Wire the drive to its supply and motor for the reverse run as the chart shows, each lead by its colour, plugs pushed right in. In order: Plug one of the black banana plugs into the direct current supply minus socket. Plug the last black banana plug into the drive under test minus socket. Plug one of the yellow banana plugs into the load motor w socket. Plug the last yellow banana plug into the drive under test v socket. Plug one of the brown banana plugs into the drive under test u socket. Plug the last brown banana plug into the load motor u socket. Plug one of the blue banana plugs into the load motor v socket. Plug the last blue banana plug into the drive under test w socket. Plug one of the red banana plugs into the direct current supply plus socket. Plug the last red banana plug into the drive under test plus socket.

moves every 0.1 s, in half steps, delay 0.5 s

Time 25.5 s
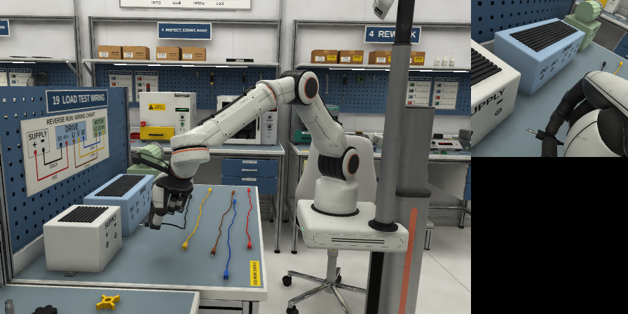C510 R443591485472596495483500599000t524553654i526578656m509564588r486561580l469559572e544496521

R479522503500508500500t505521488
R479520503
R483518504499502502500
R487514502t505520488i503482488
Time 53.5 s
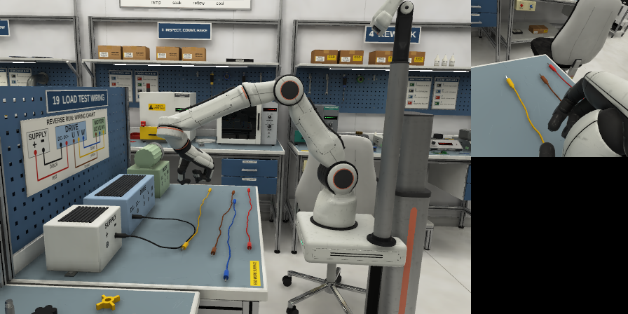C510 R460588596483594529586500550009t524545654i525589657m509562605r486557594l470556584e542497563

R521506576504532501500
R518514565503526500500
R515526550503520500500
R511536536503514500500
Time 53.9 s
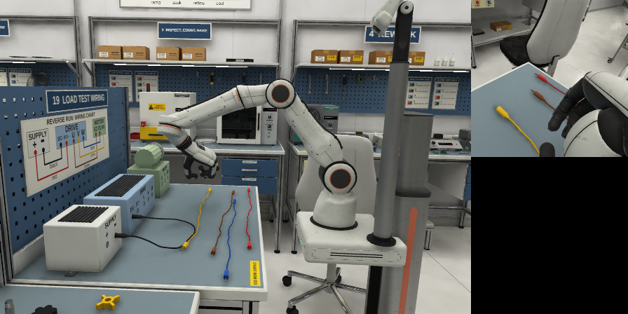C510 R466589617492594534597500523009t524545654i525589657m509562605r486557594l470556584e537501572

R507538519503508500500
R503536508
R503530503502500501500
R503524500
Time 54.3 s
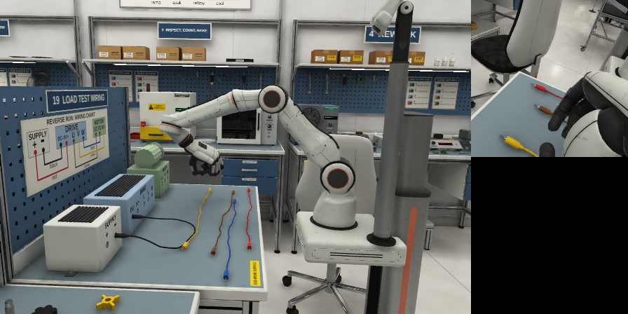C510 R470591633500593536600500501009t524545654i525589657m509562605r486557594l470556584e533506580

R503512500
hold
hold
hold
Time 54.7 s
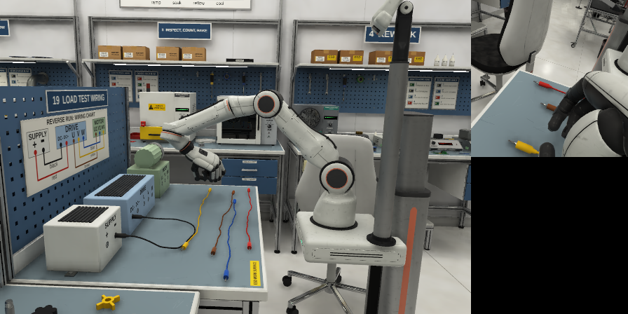C510 R471600637502593537600499495009t524545654i525589657m509562605r486557594l470556584e530509582

hold
R501498498
R500498497
hold
